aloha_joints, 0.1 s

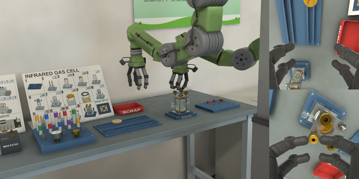R joints -26 4 38 69 134 130 40, 518 18 132, 12 7 -99, -49 87 0, 17, tips 19 -16 131, 18 17 131, -18 16 131, -18 -16 131. L joints 4 7 53 52 121 146 -63, 561 232 179, 0 0 -100, 100 -1 0, 74, tips 19 45 146, 18 -45 147, -18 -45 146, -18 45 146. Torso joints 834. Base. Camera -702 881 467, 87 -44 -21, -46 -89 -5
[0.071, 0.114, 0.933, 0.914, 2.115, 2.553, -1.103, 0.59, 0.019, 0.045, 0.146, 0.018, -0.045, 0.147, -0.018, -0.045, 0.146, -0.018, 0.045, 0.146, -0.452, 0.074, 0.668, 1.207, 2.332, 2.271, 0.692, 0.13, 0.019, -0.016, 0.131, 0.018, 0.017, 0.131, -0.018, 0.016, 0.131, -0.018, -0.016, 0.131, 0.834, 0.000, 0.000, 0.000]

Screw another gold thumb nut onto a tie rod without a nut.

[0.071, 0.114, 0.932, 0.914, 2.116, 2.553, -1.102, 0.59, 0.019, 0.045, 0.146, 0.018, -0.045, 0.147, -0.018, -0.045, 0.146, -0.018, 0.046, 0.146, -0.433, 0.062, 0.726, 1.140, 2.397, 2.279, 0.182, 0.13, 0.019, -0.016, 0.131, 0.018, 0.017, 0.131, -0.018, 0.016, 0.131, -0.018, -0.016, 0.131, 0.834, 0.000, 0.000, 0.000]
